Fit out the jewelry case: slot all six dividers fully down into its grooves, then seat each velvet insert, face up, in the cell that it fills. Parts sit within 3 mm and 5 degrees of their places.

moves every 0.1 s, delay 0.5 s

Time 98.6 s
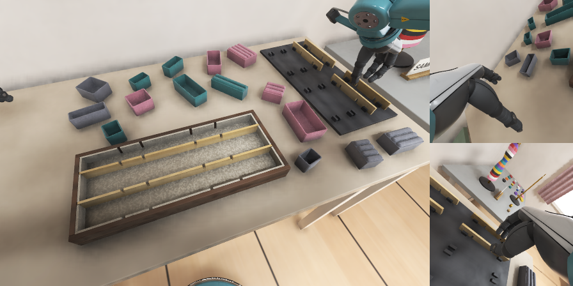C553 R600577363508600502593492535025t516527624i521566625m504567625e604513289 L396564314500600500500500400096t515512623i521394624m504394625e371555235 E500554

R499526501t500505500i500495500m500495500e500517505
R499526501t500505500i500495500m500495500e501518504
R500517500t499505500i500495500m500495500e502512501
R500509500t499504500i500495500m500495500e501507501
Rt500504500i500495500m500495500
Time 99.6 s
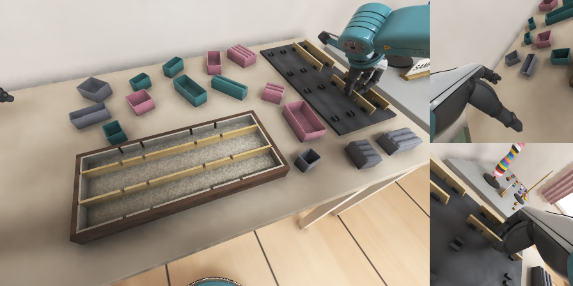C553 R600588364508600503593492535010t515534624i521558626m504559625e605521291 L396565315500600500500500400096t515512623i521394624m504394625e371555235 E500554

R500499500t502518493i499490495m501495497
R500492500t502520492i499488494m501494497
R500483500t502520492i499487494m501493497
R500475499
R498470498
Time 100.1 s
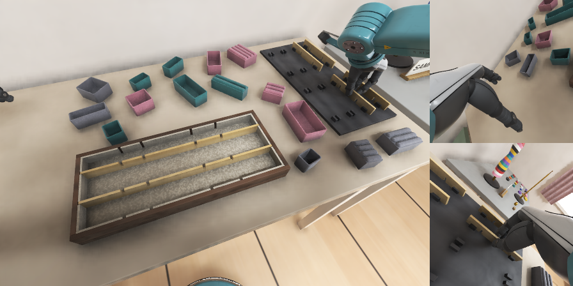C553 R600588364508600503593492535002t515537625i521553626m504554626e605521291 L396564315500600500500500400096t515512623i521394624m504394625e371555235 E500554

R487467493
R475466487
R463476480
R456490475500501500500e488485502 Le500500499
R452498474e484487505
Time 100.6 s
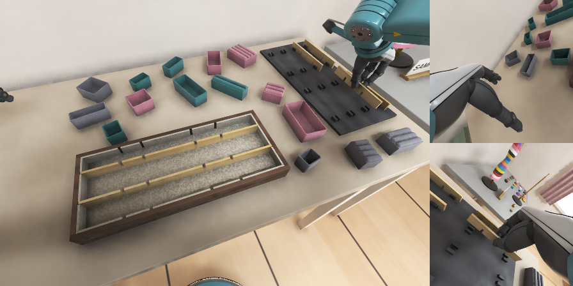C553 R600580364508600503593492535000t515539624i520553625m505554625e605518290 L396564315500600500500500400096t515512623i521394624m504394625e371555235 E500554

R452500474e481491508
R452501473e480494509
R452501473499501500500e476491509
R451500473e470488509
R451500473e463482507
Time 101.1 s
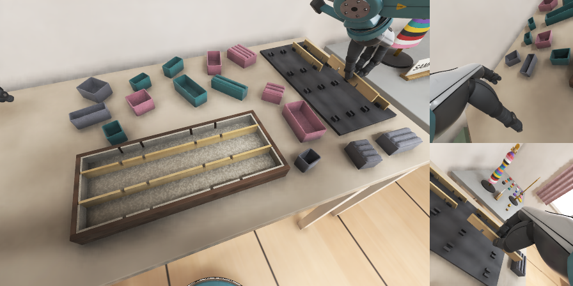C553 R583569355508600504593491535000t515539624i520553625m505554625e603510289 L396565315500600500500500400096t515512623i521394624m504394625e371555235 E500554

R452502474e461484506
R452500474e459481502
R452500473e460487502
R452500473500501500500e460494503
R452500474e461499503
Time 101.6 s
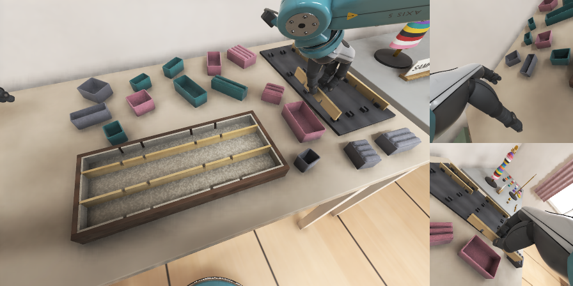C553 R558569341508600504594491534000t515539624i520553625m505554625e591504293 L396565315500600500500500400096t515512623i521394624m504394625e371555235 E500554

R453500474e460500501
R452503474e462510504
R455506475e465522508
R466512481499501501500e475528510
R479516488e484527509 Le501501501
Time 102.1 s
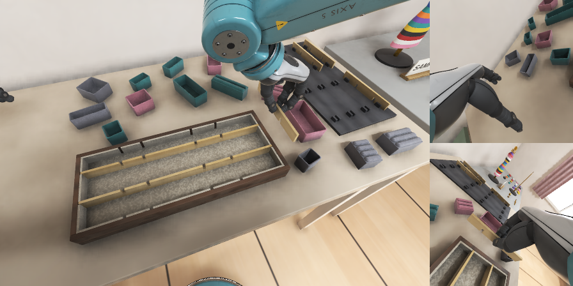C553 R532569326509600504594490533000t515539624i520553625m505554625e570497295 L396565315500600500500500400096t515512623i521394624m504394625e371555235 E500554

R490512494e493518506
hold
hold
hold
R500505500501499501500
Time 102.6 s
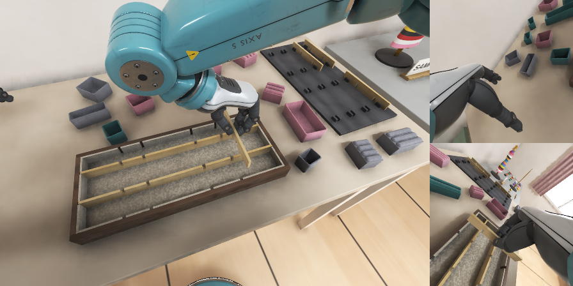C553 R511572314508600503594491532000t515539624i520553625m505554625e551504297 L396564315500600500500500400096t515512623i521394624m504394625e371555235 E500554

R500509500502499502500e503510504
R501511499502500503500e506515506
R501511499502500503500e506513505
R501510500e504512504
R500507500e502510503
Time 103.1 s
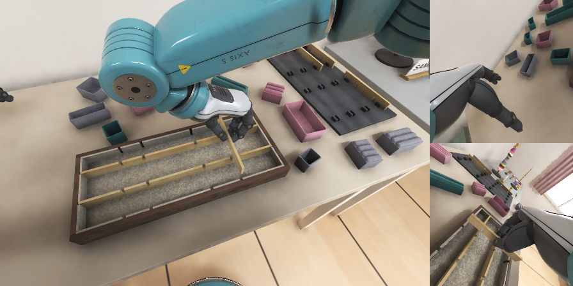C553 R509574313508600503594491532000t515539624i520553625m505554625e549509299 L396564315500600500500500400096t515512623i521394624m504394625e371556235 E500554

R500504500500498500500e502511503
R500502500500496500500e502507502
R500502500500495500500e502503501
R500501500500495500500e502503501
R500501500499500500500e501504501
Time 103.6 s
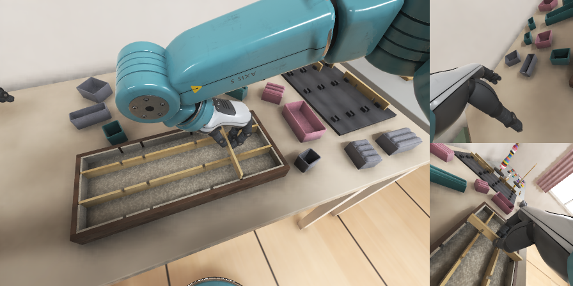C553 R509580313504600506594494533000t515539624i520553625m505554625e552515301 L396565315500600500500500400096t515512623i521394624m504394625e371556235 E500554

R501502499498504499500e498502500
R500503500496503498500
R500504501494501498500
R500503501495501498500
R501502501498502499500
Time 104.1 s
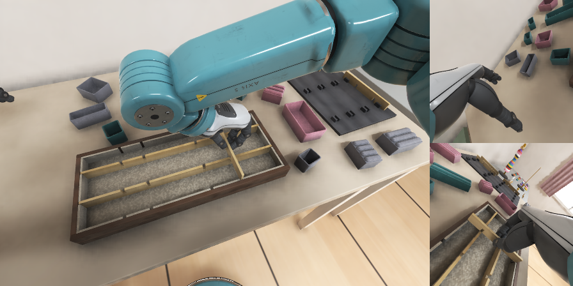C553 R509581313504600506592494539000t515539624i520553625m505554625e553518302 L396565315500600500500500400096t515512623i521394624m504394625e371556235 E500554

R501501500500502500500
R501501501500502500500
hold
R499501500500499500500
Rm500492496
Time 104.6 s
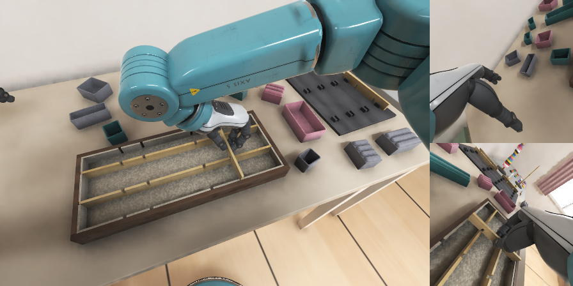C553 R510583313507600499593494535000t515539624i520553625m505554625e551520303 L396565315500600500500500400096t515512623i521394624m504394625e371556235 E500554

hold
hold
R500505500500500499500
R500510500
R499511500500499499500
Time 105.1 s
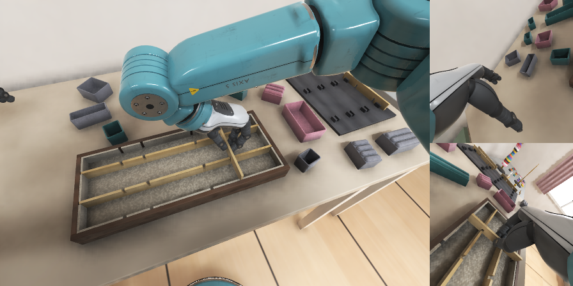C553 R510583313507600499594494534000t515539624i520553625m505554625e551520303 L396565315500600500500500400096t515512623i521394624m504394625e371556235 E500554

R500509500
R500506500e499506501
Re501505501
hold
hold
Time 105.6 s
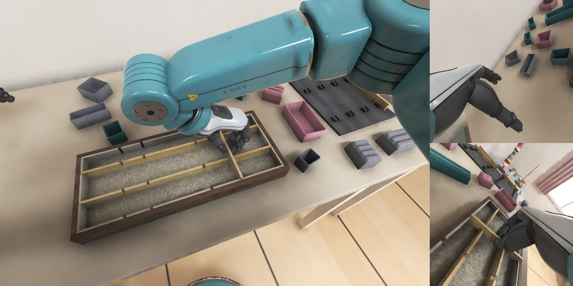C553 R510586313508600499594493534000t515539624i520553625m504553625e551521303 L396565315500600500500500400096t515512623i521394624m504394625e371556235 E500554

R500502500t502514495i500490497m500495498
Rt501505499i500497499m500498499
Rt500499500i500501500m500501500
R499501500t500499500m500501500
R499496500t500498500i500502500m500502500
R499488500t500498500i500502500m500502500e500488498
R501478500t500495499i500506499m500506499e502481497
R504473502t500491500i500510500m500510500e505477496
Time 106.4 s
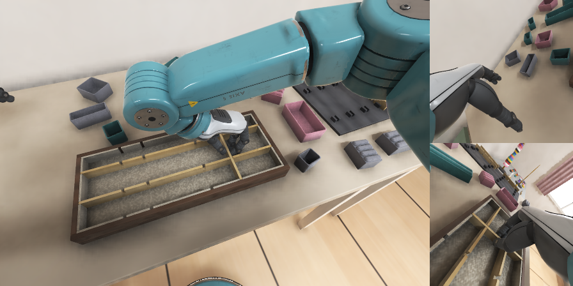C553 R510587313508600499593493535000t515539624i520554626m504554625e550523303 L396565315500600500500500400096t515512623i521394624m504394625e371556235 E500554

R517472509e516471495
R532476517e527462492
R542485522501500500500i501501500e531460488
R546493525e535471489
R547498525e537486493
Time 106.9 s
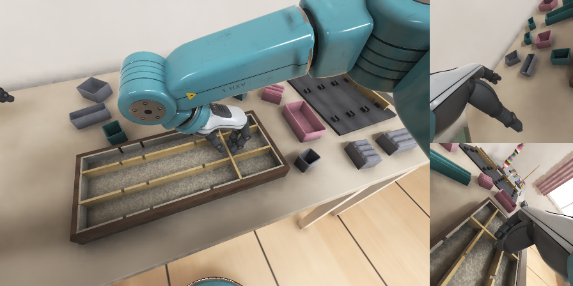C553 R509583313508600499593493535008t515535624i520558625m504558625e550519302 L396565315500600500500500400096t515512623i521394624m504394625e371556235 E500554

R548500525
R548500526501500500500
R547500526
R547500525
R547500525
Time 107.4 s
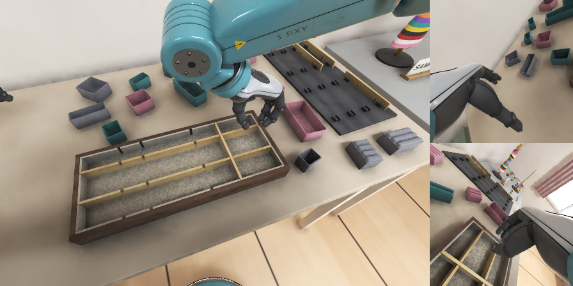C553 R526572322508600500593493535024t515527624i521566626m504566626e564502298 L396564315500600500500500400096t515512623i521394624m504394625e371556235 E500554

R548500525501500499500
R548500526
R547500526
R547500525501499500500
R547500525
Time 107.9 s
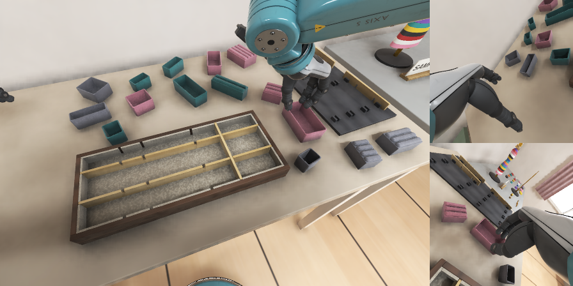C553 R551573336507600500593493535024t515527624i521566626m504566626e584502295 L396565315500600500500500400096t515512623i521394624m504394625e371556235 E500554

R547500525502500500500
R547500525
R547500526e514516497 Le500500500
R547502526e510518500
R545505524
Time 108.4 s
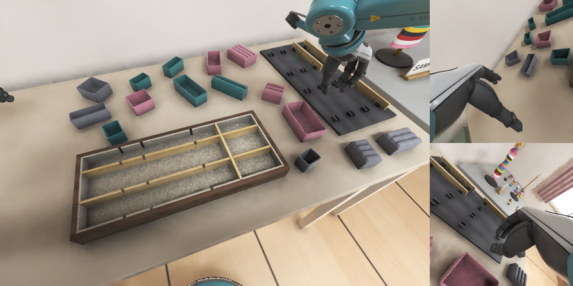C553 R576573349508600501593492535024t515527624i521566626m504566626e598506290 L396565315500600500500500400096t515512623i521394624m504394625e371556235 E500554

R534511518502499499500
R522515512
R510511506
R502504502
hold
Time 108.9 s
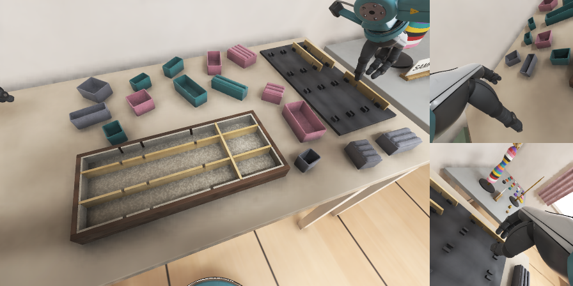C553 R601573363508600502593492535024t515527624i521566626m504566626e605513288 L396565315500600500500500400096t515512623i521394624m504394625e371556235 E500554

hold
hold
hold
R500515500t500506500i500494500m500494500
R499528500
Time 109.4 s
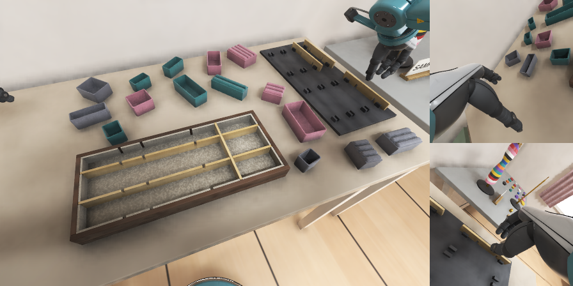C553 R612578369508600503593491536024t515527624i521566626m504566626e606517289 L396565315500600500500500400096t515512623i521394624m504394625e371556235 E500554

R499528500i500494500m500494500
R499517500t500505500i500494500m500494500
R500508500t500504500i500494500m500494500
Rt500505500i500493500m500494500
Rt500505500i500494500m500494500
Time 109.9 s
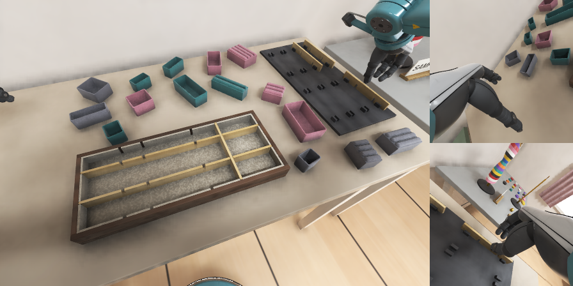C553 R612582369508600503593491536018t515530625i521563626m504563626e606518290 L396565315500600500500500400096t515512623i521394624m504394625e371556236 E500554

Rt500502500m500497499
Rt501508497i499494497m500497498
R500499500t502515494i499490495m500496497
R500492500t502521491i498487493m501494496
R500482500500501500500t502519492i498487494
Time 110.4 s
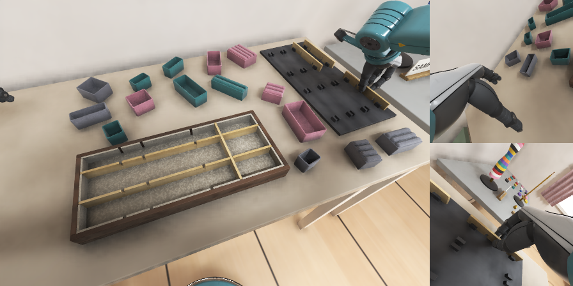C553 R612589369508600503593491536003t515536625i522554626m504555626e606522291 L396565315500600500500500400096t515512623i521394624m504394625e371556235 E500554

R501475500500503500500t502519493m500493497
R501472499499505500500i500486495m500493497
R498469495499511500500
R493470490500517500500
R484477485500520500500
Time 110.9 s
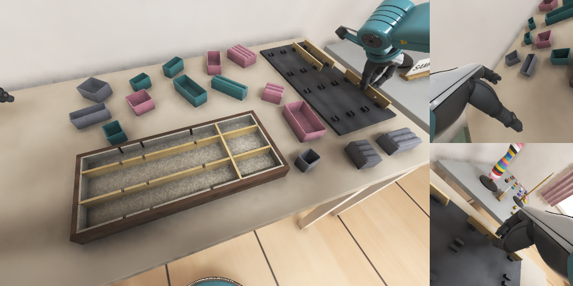C553 R612586369508600504593491536000t515539624i520553625m504553625e606521290 L396565315500600500500500400096t515512623i521394624m504394625e371556235 E500554

R478487482500521500500
R473495480500521500500
R471499479499521500500
R470501478499521500500
R470501477499521500500e485497506
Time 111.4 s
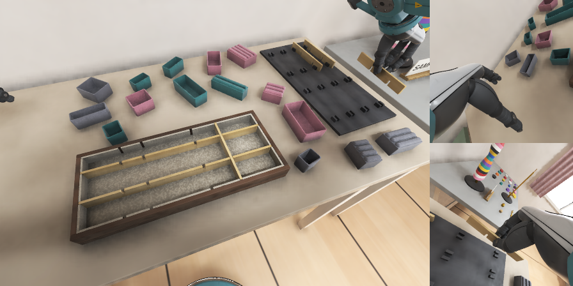C553 R611573367509600502597491521000t515538624i521552626m504553625e603515291 L396565315500600500500500400096t515512623i521394624m504394625e371556235 E500554

R469501477499521500500e481493507
R468500477499521500500e481494507
R467500477500521500500e483495506
R466501477500521500500e482492504
R465501478499521501500e480491504
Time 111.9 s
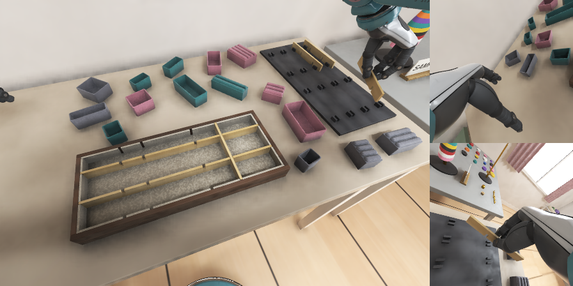C553 R596569355508600499597491479000t515538624i521552626m504553625e596513294 L396565315500600500500500400096t515512623i521394624m504394625e371556235 E500554

R464500478499521501500e480490503
R464500477499521500500e483492503
R463501477499521500500e486496502
R463501479499521501500e489499503
R462501479500521501500e491500503
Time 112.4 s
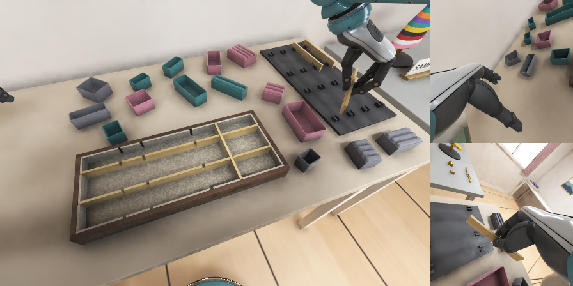C553 R578569342508600496583491445000t515538624i521552626m504553625e587510297 L396565315500600500500500400096t515512623i521394624m504394625e371556235 E500554

R462501479500521500500e492500503
R461501480499521500500e491500502
R460501481499522501500e491499502
R460501481500522501500e495501502
R461501481500521501500
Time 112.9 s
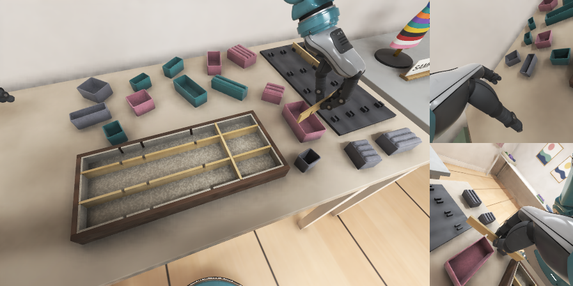C553 R559569331505600493557491418000t515538624i521552626m504553625e579506298 L396565315500600500500500400096t515512623i521394624m504394625e371556235 E500554

R461501482499521501500
R460500483499521501500
R459501484500521501500
R460501485500522501500e497501501
R460501485500522501500e500507503
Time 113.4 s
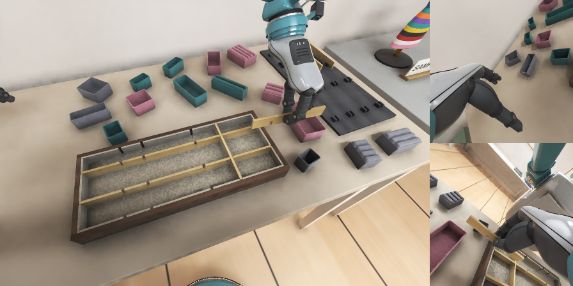C553 R539569320502600492522492403000t515538624i521552626m504553625e574506299 L396565315500600500500500400096t515512623i521394624m504394625e371556235 E500554

R461501486500521501500e499504502
R461501487500521501500e497499500
R461500488500522501500
R461500489500522501500
R462500490500521501500
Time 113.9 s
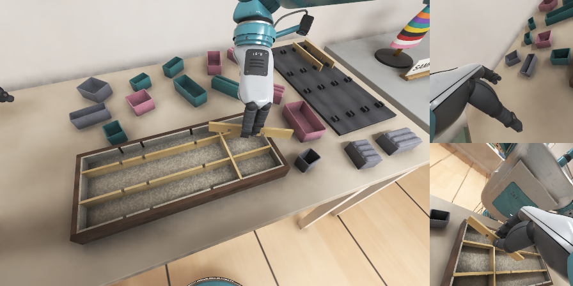C553 R520569313499600491488491401000t515538624i521552626m504553625e571506299 L396565315500600500500500400096t515512623i521394624m504394625e371556235 E500554

R463500490500521501500
R464500491500521501500
R464500491500522501500
R465501492500522501500t503519492m500494497
R466501493500521501500
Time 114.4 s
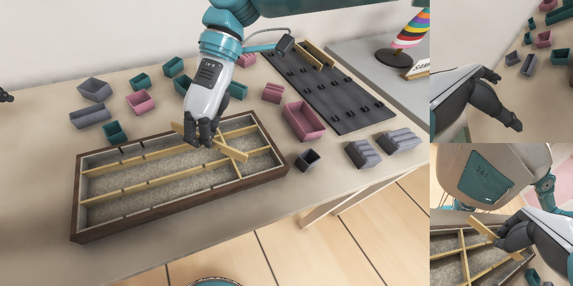C553 R500569306496600492452492413000t515538624i521552626m504553625e569505299 L396565315500600500500500400096t515512623i521394624m504394625e371556235 E500554

R468504494500521501500
R471508495501521500500
R480513498501518500500
R489515500501513501500
R496510501500507501500
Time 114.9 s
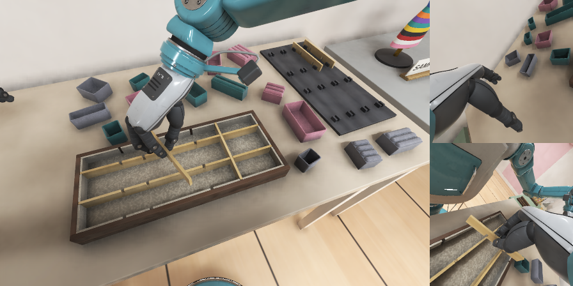C553 R479569300493600494421491440000t515538624i521552626m504553625e563500297 L396565315500600500500500400096t515512623i521394624m504394625e371556235 E500554

R499504501
hold
hold
R500505500497500500500
R500509500494501500500
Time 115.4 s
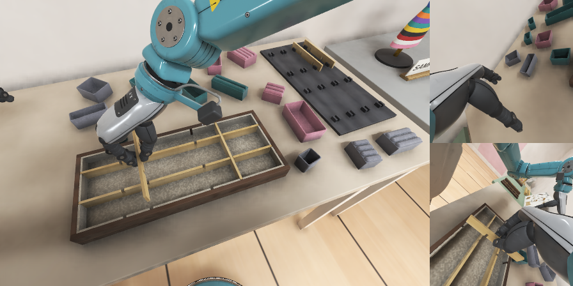C553 R468574299492600497406492466000t515538624i521552626m504553625e555496294 L396565315500600500500500400096t515512623i521394624m504394625e371556235 E500554

R500511501493501499500
R500511501494501499500e501518509
R500510500496500499500e502515507
R500508500e502512506
R500505500500498500500e500508504
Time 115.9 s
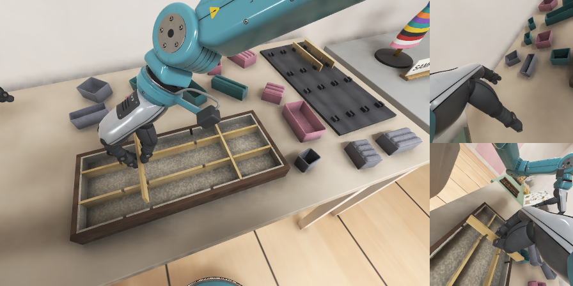C553 R468576299492600494406491467000t515538624i521552626m504553625e555497295 L396565315500600500500500400096t515512623i521394624m504394625e371556235 E500554

R500501500501496500500
R500501500500495500500
R499501500500496501500
R500502500501500501500e503504502
R500502501502504501500e504501501
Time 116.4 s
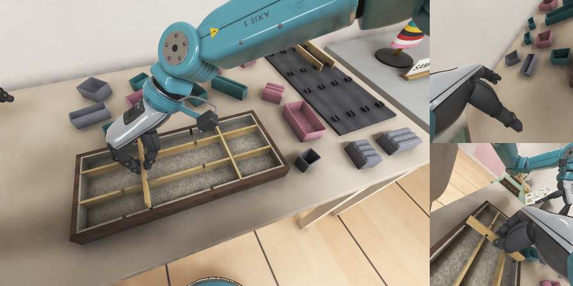C553 R468581299493599487406489469000t515538624i521552626m504553625e555506299 L396565315500600500500500400096t515512623i521394624m504394625e371556235 E500554

R500503501504503501500
R500503499506502502500
R500503499505501502500
R499501500502502501500
R499500500501502500500
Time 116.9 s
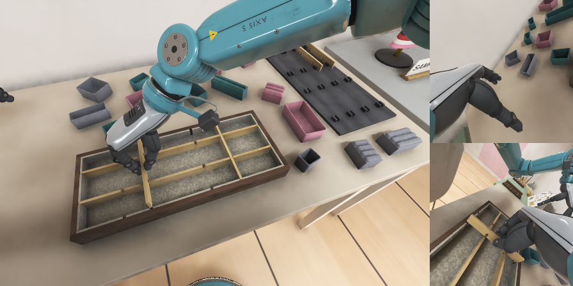C553 R468581299493599488407489465000t515538624i521553626m504553625e555507300 L396564315500600500500500400096t515512623i521394624m504394625e371556235 E500554

R499500500
R499501500
R500501500
R500501499500499500500
hold
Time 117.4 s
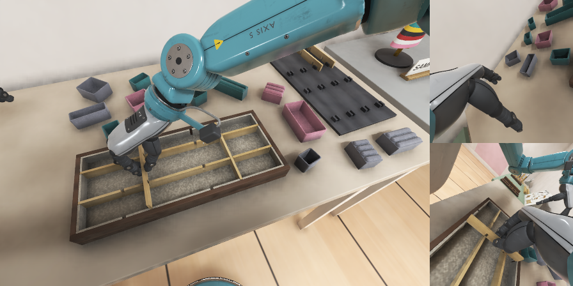C553 R468582299490599494406489467000t515538624i521553626m504553625e556506299 L396564315500600500500500400096t515512623i521394624m504394625e371556235 E500554

R500500500
Rt502519493i499486494m501495498
R500501500
R501505500500500502500
R501510500499500504500
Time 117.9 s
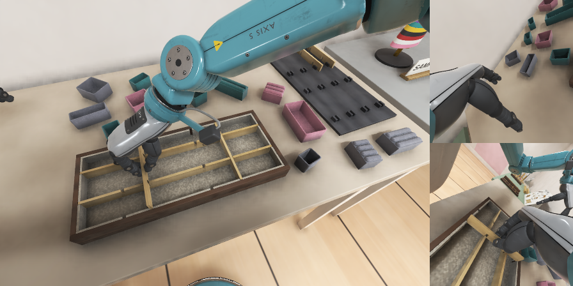C553 R468583298491599495406489467000t515538624i521552626m504553625e556505299 L396564315500600500500500400096t515512623i521394624m504394625e371556235 E500554

R501511500
R500510500
hold
R500502500
hold
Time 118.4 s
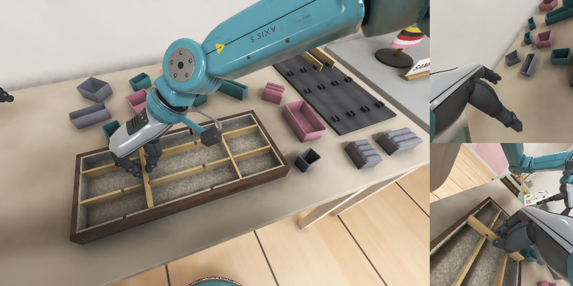C553 R468584299489599495406488467000t515538624i523552626m505553626e557506299 L396564315500600500500500400096t515512623i521394624m504394625e371556235 E500554

hold
R500502500t501510497i498493497m500497499
Rt500501500i500499500m500499500
R501502501t500499500i500501500m500501500
R501501501t500499500i500501500m500502500
R501495500t500498499i500502499m500503499
R501487500500500501500t500497500i500502500m500503500
R500475500t500492500i501514500m500509500
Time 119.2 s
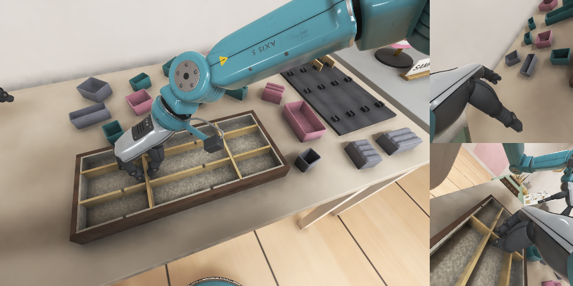C553 R468587299487599494407486467000t516538624i523553626m505553626e558510301 L396564315500600500500500400096t515512623i521394624m504394625e371556235 E500554

R499466500t500489500i499514499m500511500
R499465499t500493500i498510499
R499470499
R500483500i499500500
R500494500
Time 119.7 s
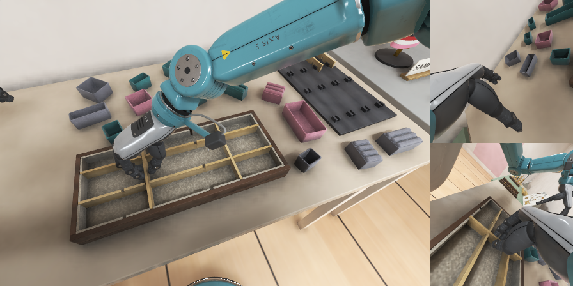C553 R468584299486599494407485467008t515534624i523556626m505557626e558508300 L396565315500600500500500400096t515512623i521394624m504394625e371556235 E500554

hold
hold
B500499501
B503496509
B508490525
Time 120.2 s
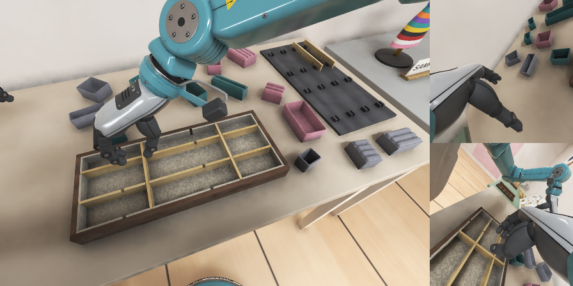C553 R468570298486599494407485467027t515526624i521568625m505567626e560500297 L396564315500600500500500400096t515512623i521394624m504394625e371556235 E500554

B514484542
B519478554
B522475562
B522475565
B521476563
B518479555
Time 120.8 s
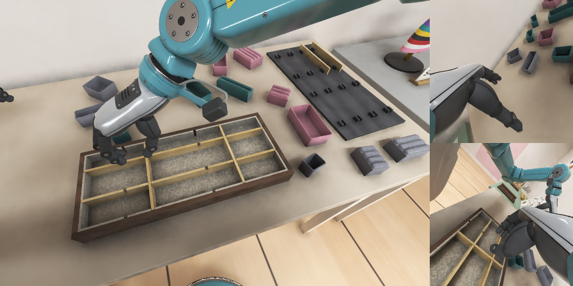C553 R468570298486599494407485467027t515526624i521568625m505568626e561500297 L396564315500600500500500400096t515512623i521394624m504394625e371556236 E500554

B514484542
B508490525
hold
hold
hold
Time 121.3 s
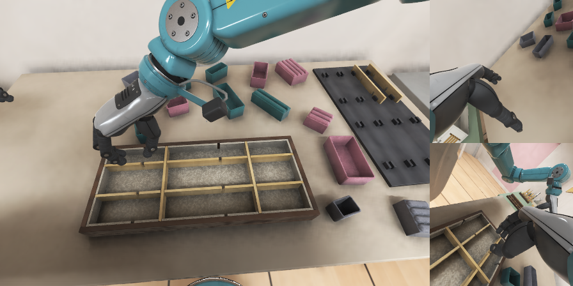C553 R468570298486599494407485467027t515526624i521568625m505568626e561500294 L396565315500600500500500400096t515512623i521394624m504394625e370556237 E500554

hold
hold
hold
R514500499500492500500t500501500m500499500
R528500499500483500500t500505499i500497499m500498499
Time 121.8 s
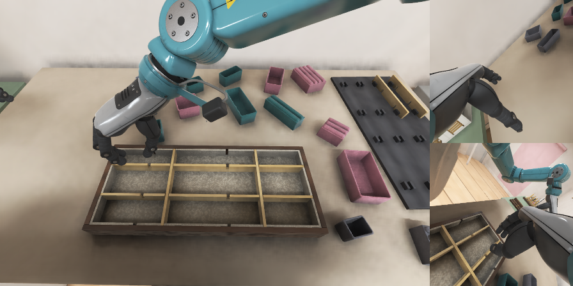C553 R468570298486599494407485467027t515526624i521568625m505568626e560500297 L396564315500600500500500400096t515512623i521394624m504394625e371556235 E500554

R540500499500478500500t500501500i500498500m500499500
R547500499500475499500t500503500m500499500
R552500500500473499500t500505499i500497500m500498500
R554501502501473499500t500499500i500500501m499500500
R555501504501473499500i500501500
R556500505500474499500m500501500
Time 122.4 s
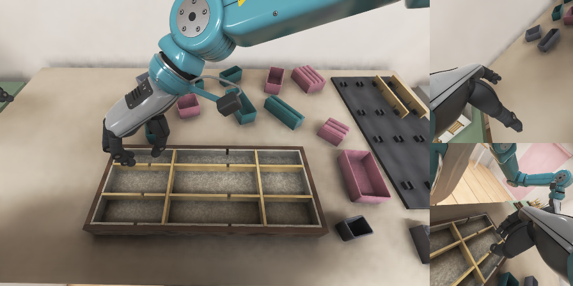C553 R474570298487599493411485457025t515527624i521567625m505567625e565502298 L396564315500600500500500400096t515512623i521394624m504394625e371556235 E500554

R556500507500475499500
R556500509500475498500
R556500511500475498500
R555500513501476499500e514500495
R555500514501477499500
